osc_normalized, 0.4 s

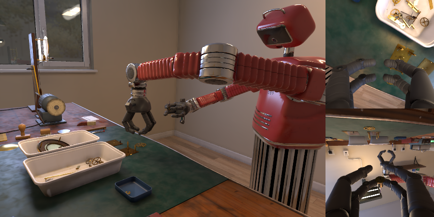R 522 -94 141, 50 86 0, -86 50 0, 31, tips 18 -23 147, 18 23 146, -18 14 144, -18 -12 144. L 622 175 105, 0 0 -100, 96 -27 0, 15, tips 18 15 131, 18 -16 131, -18 -15 131, -18 15 131. Camera 440 992 375, 11 -97 -20, -99 -11 2

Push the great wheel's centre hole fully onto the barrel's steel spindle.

[0.000, 0.000, 0.000, 0.000, 0.000, 0.000, 0.52, 0.000, 0.000, 0.000, 0.000, 0.000, 0.000, 0.000, 0.000, 0.000, 0.000, 0.000, 0.000, 0.091, -0.590, -0.098, -0.002, -0.004, 0.266, 0.76, 0.000, 0.000, 0.000, 0.000, 0.000, 0.000, 0.000, 0.000, 0.000, 0.000, 0.000, 0.000]
